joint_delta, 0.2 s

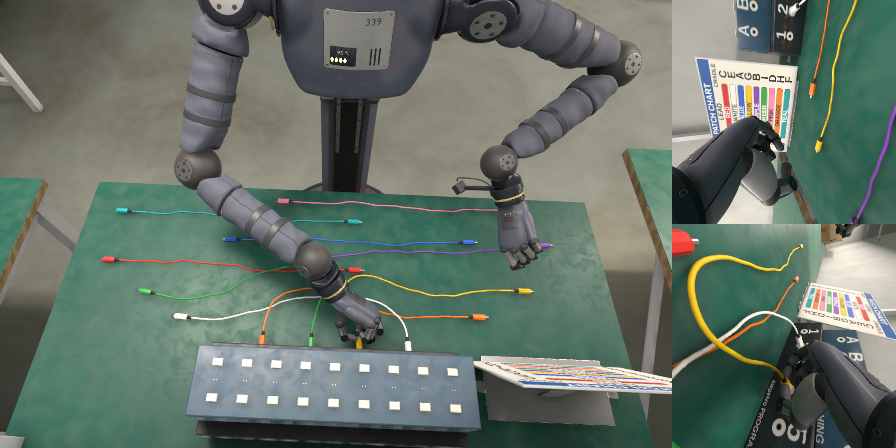R joints 36 20 -67 84 26 -32 -38, 569 25 833, 66 -3 -75, 4 100 0, 1, tips 14 35 106, 19 57 108, 7 45 62, -10 43 56, -22 42 51. L joints -7 70 -38 132 -15 -73 40, 386 389 909, 20 67 -72, -96 28 0, 9, tips 18 -30 106, 17 -65 108, 7 -43 74, -10 -41 66, -21 -39 60. Torso joints 786. Base. Camera 791 -37 1760, -49 1 -87, -2 100 2

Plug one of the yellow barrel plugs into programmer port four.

R509496498489508505495499t504522486i504479484m500500500r500500500l500500500 L502499500498501501498500t501500500i500501500m500500500l500500500 B500500500
